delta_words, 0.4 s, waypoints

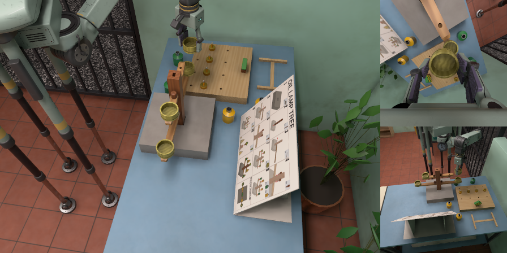R -22 735 887, 1 100 2, -78 -1 63, 58. Base. Camera 1033, -3 82 58, 100 4 0

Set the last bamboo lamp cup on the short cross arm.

R left 37 up 19 near 58 tipaway 0 close 2 B500500500
